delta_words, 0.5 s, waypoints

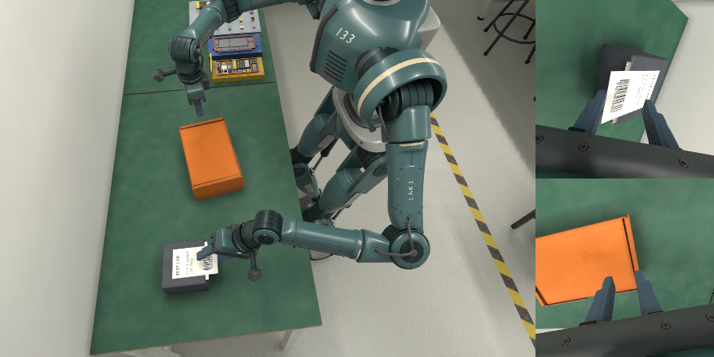R -206 788 718, 0 100 -2, -31 2 95, 28. L -141 855 280, -69 72 -8, -72 -69 -9, 50. Base. Camera 952, 0 86 51, 100 0 0

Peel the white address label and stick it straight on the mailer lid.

R right 0 L up 1 close 50 B500500500
